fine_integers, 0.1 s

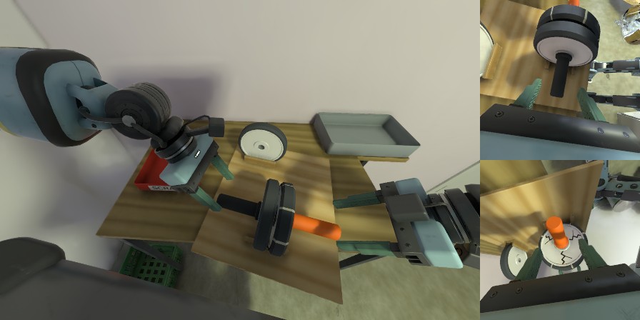R 382 -154 852, 7 68 -73, -100 9 -1, 70. L 405 92 852, -5 -53 -85, -100 10 0, 71. Base. Head 12 49. Camera 234 16 1159, 65 13 -75, 20 -98 0
38160,-15414,85167,-16958,18433,6570,7012,40528,9153,85185,18020,-19844,5218,7058,0,0,0,2015,8493

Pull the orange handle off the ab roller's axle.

38214,-15201,84933,-16970,18419,6560,7012,40510,8944,84890,18019,-19847,5219,7058,-3,7,0,1992,8491
